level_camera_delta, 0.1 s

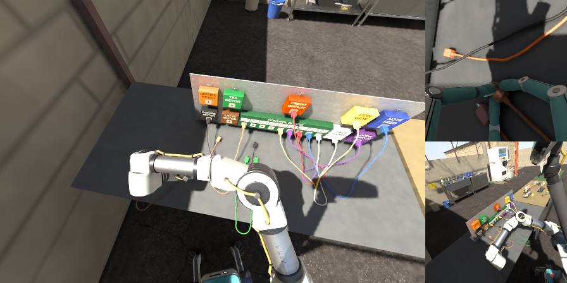R -78 710 257, 51 71 49, -51 71 -49, 9, tips 0 -7 197, 12 5 199, -13 4 199. Base. Camera 725, 0 89 46, 100 0 0

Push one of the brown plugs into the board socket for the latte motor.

R500471501500497500499t500512495i475491489m526491489 B500500500
